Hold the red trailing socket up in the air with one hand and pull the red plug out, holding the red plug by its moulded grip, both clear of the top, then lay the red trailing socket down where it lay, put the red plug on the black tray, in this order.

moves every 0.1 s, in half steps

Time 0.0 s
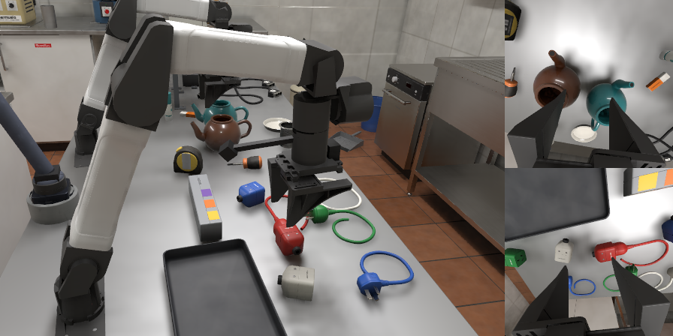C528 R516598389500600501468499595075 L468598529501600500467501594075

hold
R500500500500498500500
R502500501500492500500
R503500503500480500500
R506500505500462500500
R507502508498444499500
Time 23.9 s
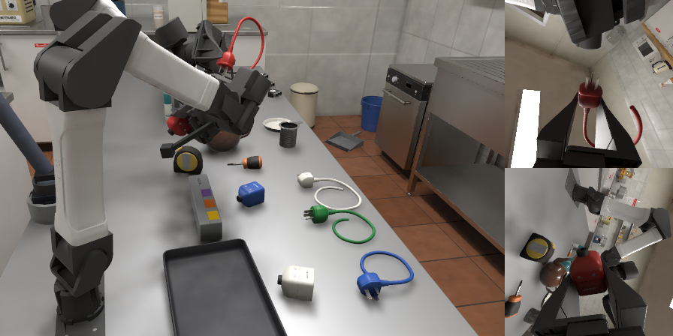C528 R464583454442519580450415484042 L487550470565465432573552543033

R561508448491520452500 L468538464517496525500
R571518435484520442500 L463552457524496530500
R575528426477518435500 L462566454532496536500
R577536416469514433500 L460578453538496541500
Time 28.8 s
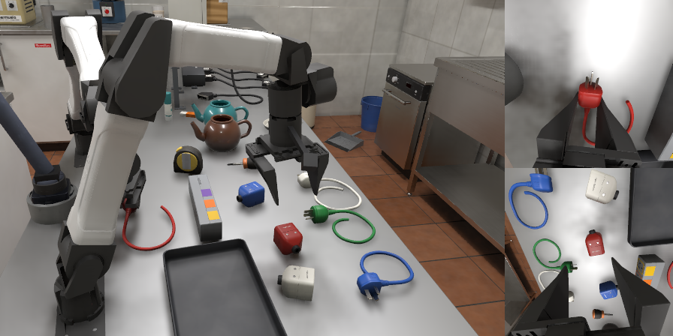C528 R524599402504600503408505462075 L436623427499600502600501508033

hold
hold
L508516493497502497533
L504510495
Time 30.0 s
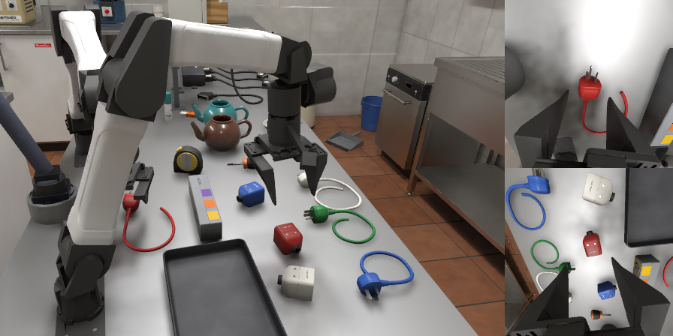C528 R523599401503600502408504462075 L438616426502600496600498508066

L531370573490488489500
L547374609491482487500
R496496500 L561398642492476483500
R486494502500502500500 L566430659495474482500
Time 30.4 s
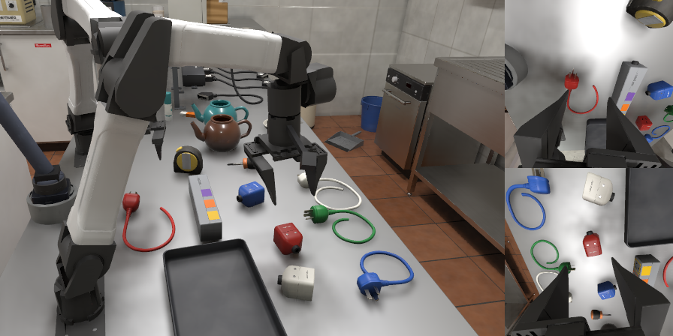C528 R523599401503600502408504462075 L446598440511599488598492520066

R458494510500506500500 L573456665497474481500
R425492521500510500500 L581470662498476479500
R388488535500514500500 L587478658497476477500
R361484545503520499500 L592482656498478475500
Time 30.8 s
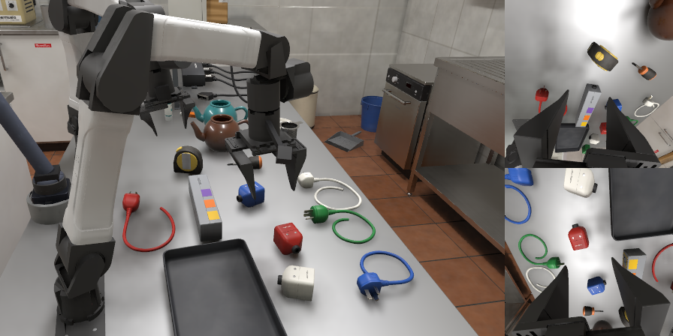C528 R514598404502600502408503462075 L455593463519598490592486536066

R344484548503526499500 L594482657500478471500
R334488548503530499500 L595478655502478470500
R332490547502532501500 L596476651504478471500
R333492545502536501500 L595474644506478472500
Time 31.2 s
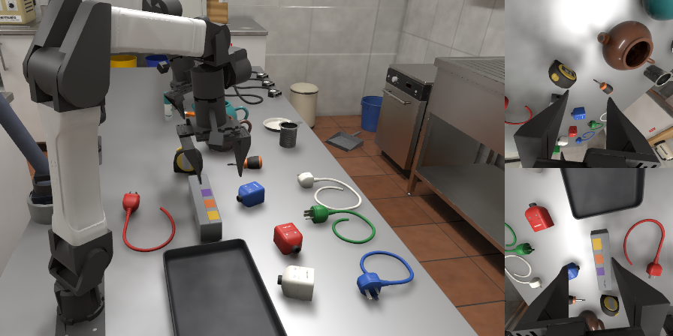C528 R486596413502600503406502467075 L468591491533594495581474552066

R334492546502536501500 L586476625507482475500
R332494547501538503500 L572480598508486477500
R328510545499538502500 L550488564
R328530541497538503500 L534492535
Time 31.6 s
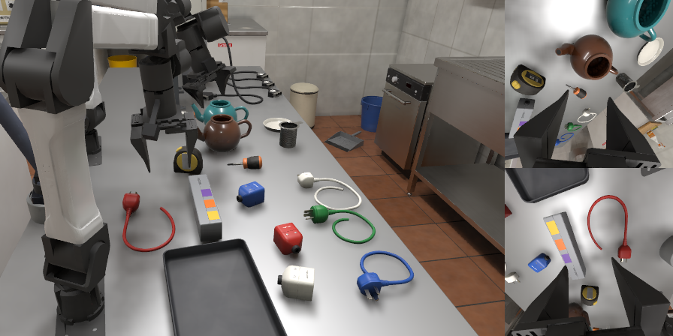C528 R460596420500600503403501476075 L477589506542591501573466559066

R341560536495538502500 L521494516
R364584533496536500500
R405582530498532499500 L510496502503502497500
R444566527
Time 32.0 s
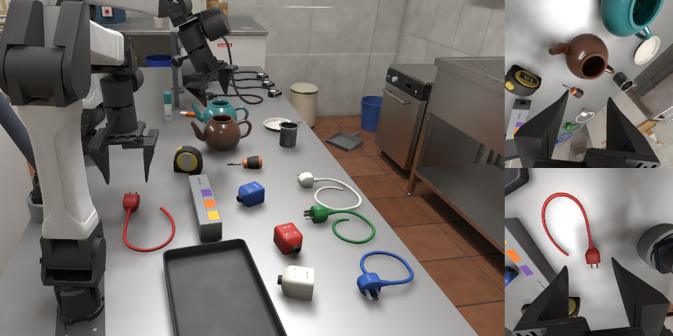C528 R440606422499600497401499486075 L478588507543590502573464558066

R473540525
hold
hold
R500506509
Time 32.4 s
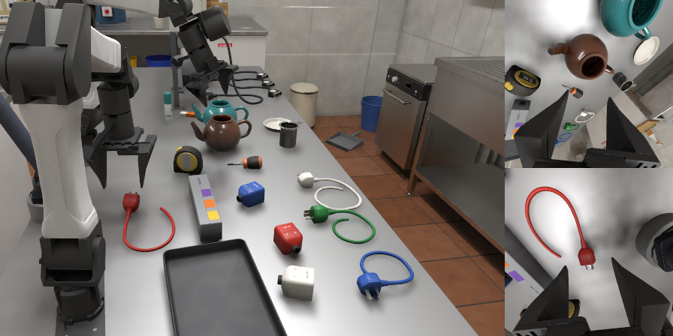C528 R437609425499600500400499492075 L478588507543590502573464558066

R501506507
R503508512
R505514522
R507530529
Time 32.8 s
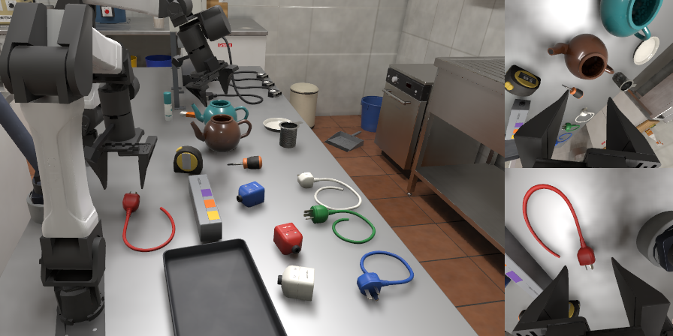C528 R437611426499600499400499492075 L478588507543590502573464558066

R505550533
R506566527
R506574520
R506562516
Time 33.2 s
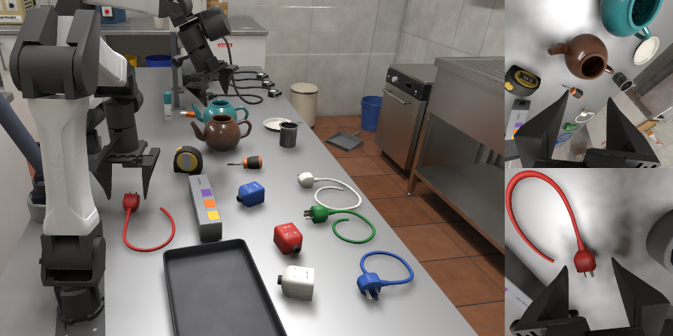C528 R438620428499600497400499493075 L478588507543590502573464558066

R506544516
R503526517
hold
hold
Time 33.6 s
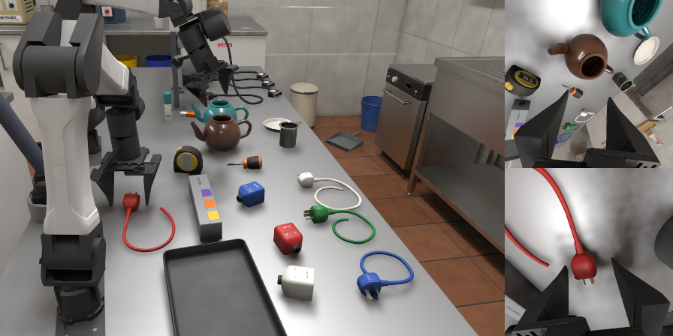C528 R438624429499600500400499493075 L478588507543590502573464558066

hold
R508504497
R512502492
R513502491499500497460
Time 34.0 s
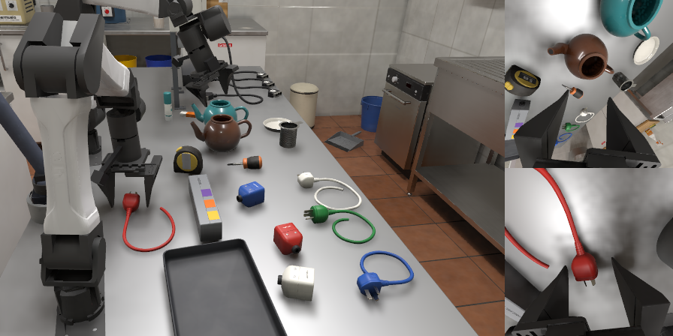C528 R439624429499600500400499494074 L478588507543590502573464558066

R509500495501500498460
R505500498501498498460
R504498500501498498460
R504498502503498499490
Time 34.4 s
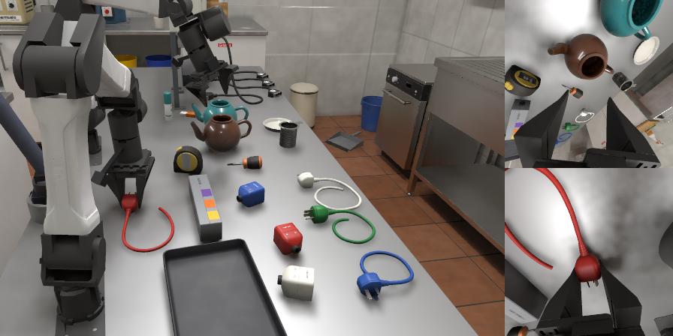C528 R439624428500600499400500494034 L478588507543590502573464558066

R504498502503498499490
R504498502501498498490
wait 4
R504490502
R504476502503498499500
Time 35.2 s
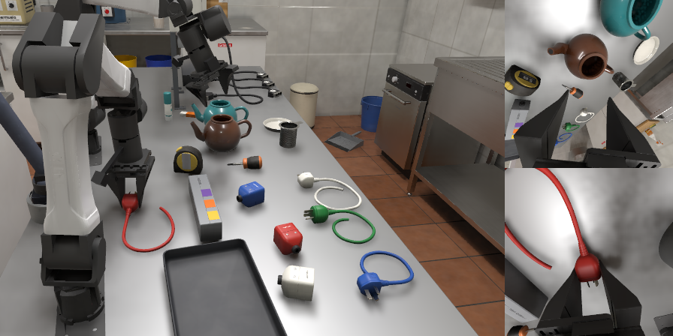C528 R439624428500600500400500494034 L478588507543590502573464558066

R504444502504498500500
R503408497505500498500
R512378479505500498500
R524364452502502496500
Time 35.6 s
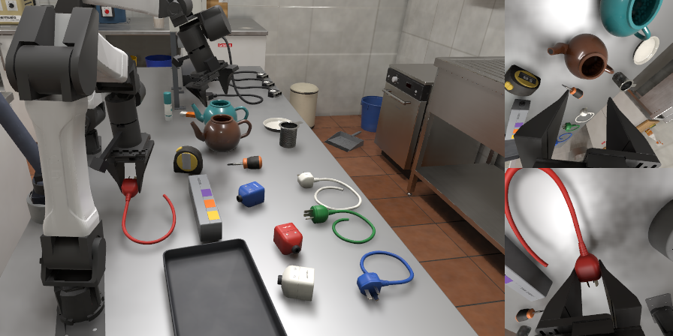C528 R440614431500600507400500494034 L478588507543590502573464558066

R546370409497502497500
R567388372494504495500
R583422345489504495500
R594454332485502493500
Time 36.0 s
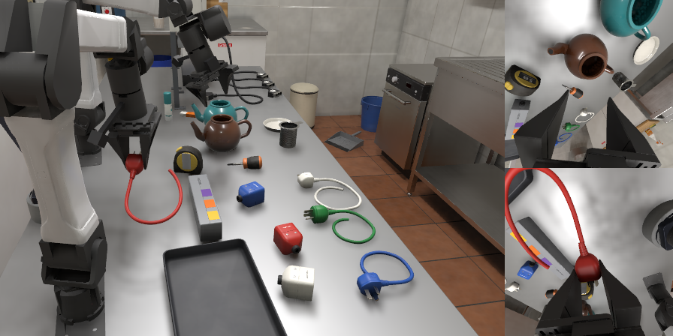C528 R448596420502599512400502499034 L478588507543590502573464558066

R596478331485500495500
R597488338485496495500
R595494343486494496500
R593502347488492497500
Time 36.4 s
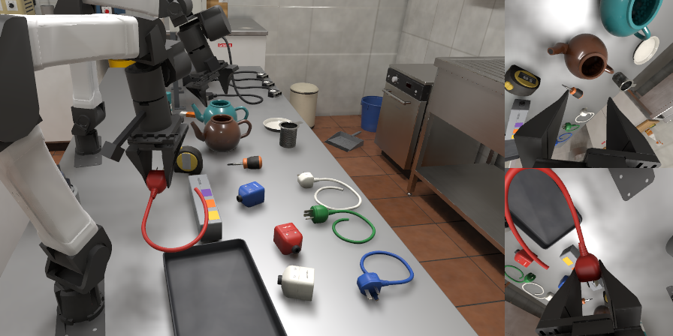C528 R464593396506600507400505508034 L478588507543590502573464558066

R591522348488490501500 L504498502
R586544353489488504500
R581572370491484509500
R576592394496482509500
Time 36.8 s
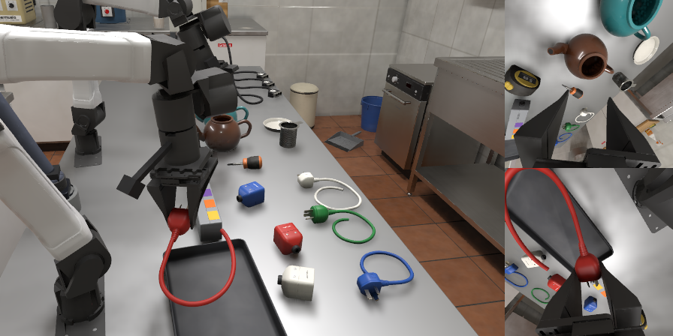C528 R476598373503600500401503514034 L478588507543590502573464558066

R566586431501480507500
R554568463
R541540488
hold
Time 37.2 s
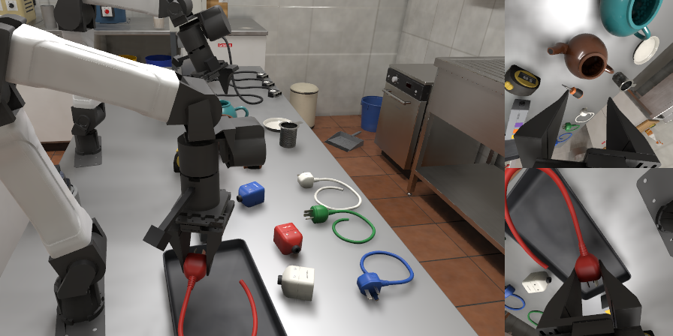C528 R483609363498600499400498509034 L478588507543590502573464558066

hold
hold
hold
hold
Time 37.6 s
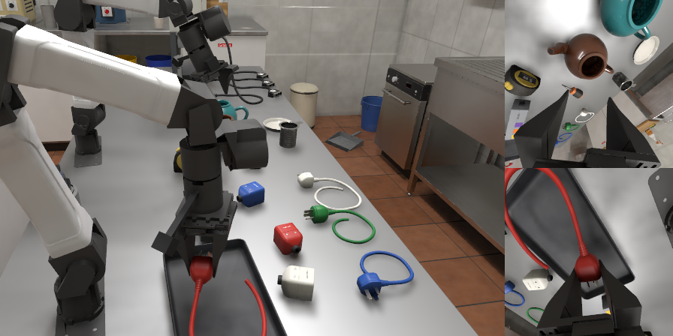C528 R485610363500600500400500507034 L478588507543590502573464558066

R503508508500498500500
R502516516
R502536516
R502554514
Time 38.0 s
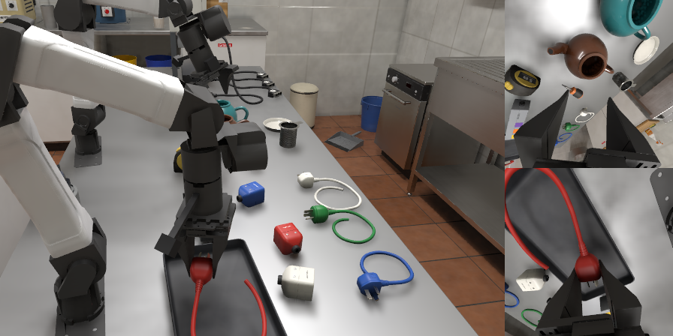C528 R484613365498600500400498504034 L478588507543590502573464558066

R505566509
R510568507
R516556507
R518540508
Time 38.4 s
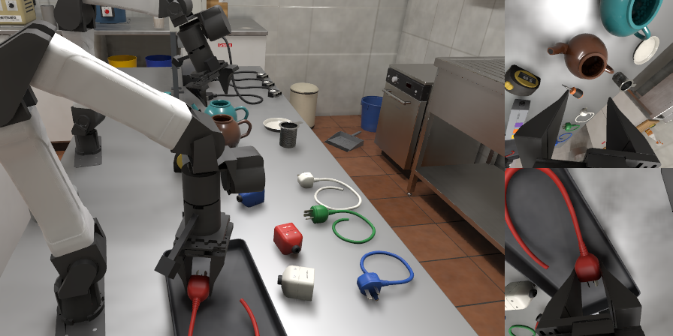C528 R483622365497600499400497505034 L478588507543590502573464558066

R518524508
hold
hold
hold
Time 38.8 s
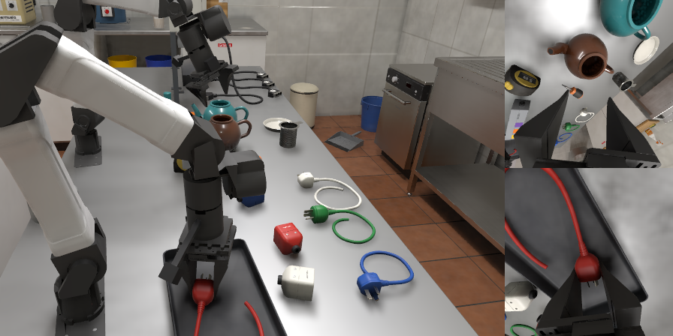C528 R485624366499600500400499505034 L478588507543590502573464558066

hold
R502502501501502498528
hold
hold
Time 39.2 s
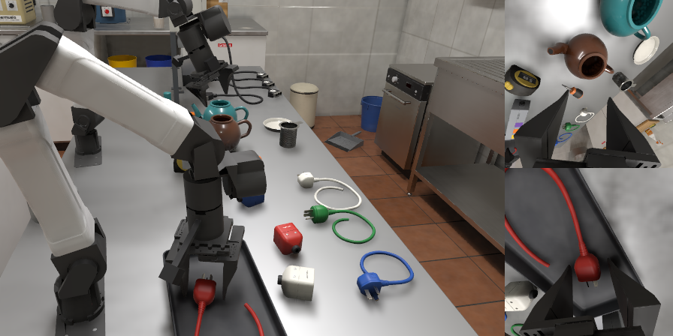C528 R485624366500600500400500505061 L478588507543590502573464558066

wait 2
R502500501
hold
R502498501
R502494501
R502478501500500496500
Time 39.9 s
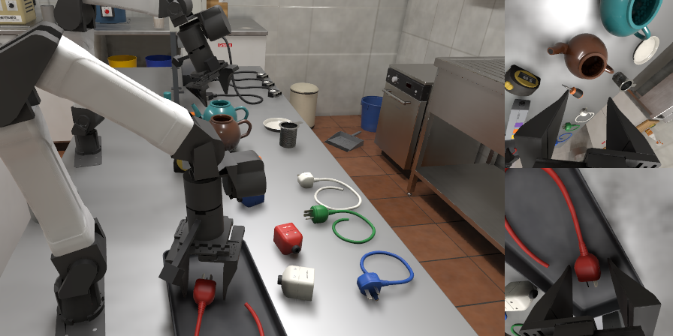C528 R485624366500600500400500505062 L478588507543590502573464558066

R502456501501500494500
R500424500500500491500
R496396498500502491500
R489378495499502493500
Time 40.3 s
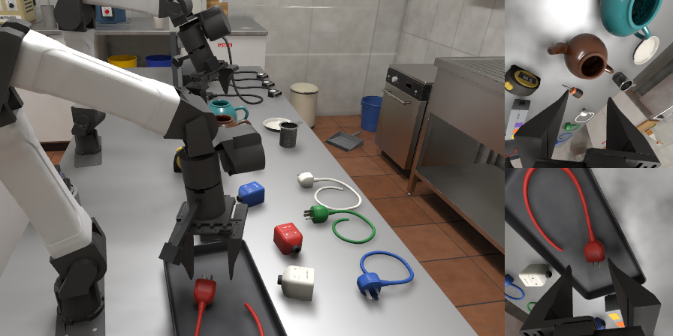C528 R488613367509600503401509505062 L478588507543590502573464558066

R483372490498502495500
R473382486497502497500
R470400484496502500500
R470430484494502504500
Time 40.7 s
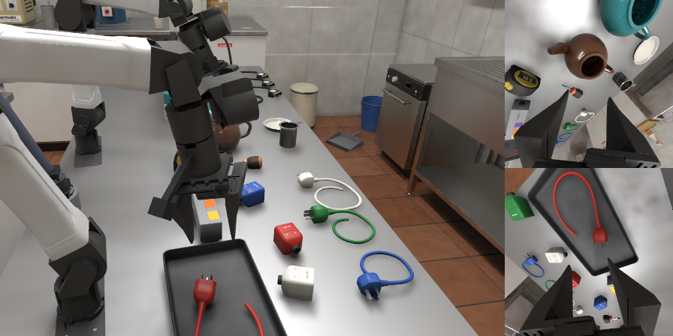C528 R488595367516599504401516505062 L478588507543590502573464558066

R473458486
R479480488
R484490491496502505500
hold
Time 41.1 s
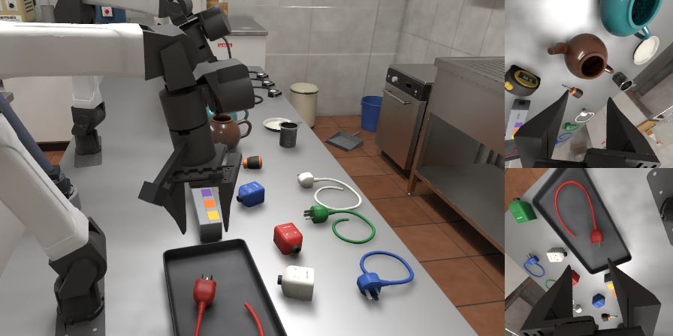C528 R486591366514599503401514505062 L478588507543590502573464558066

hold
hold
hold
hold
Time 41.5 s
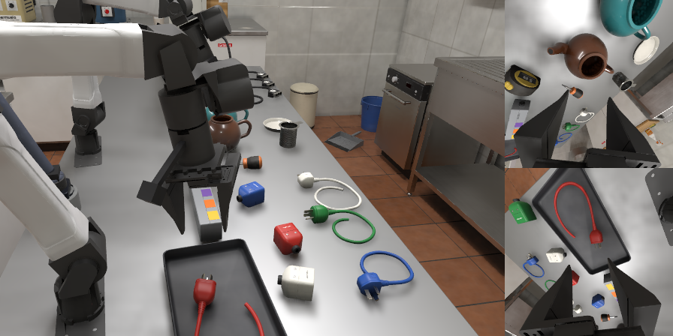C528 R486591366514599502401514505062 L478588507543590502573464558066

hold
hold
hold
hold
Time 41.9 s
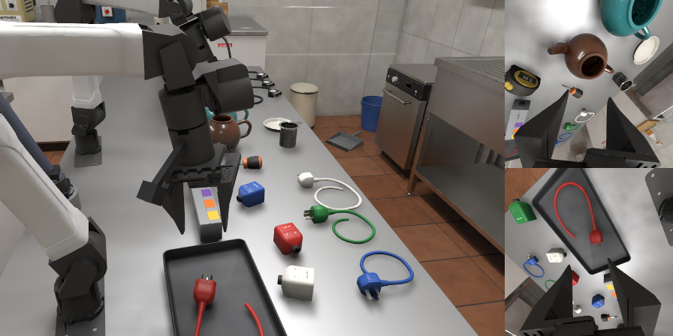C528 R486591366514599502401514505062 L478588507543590502573464558066

done
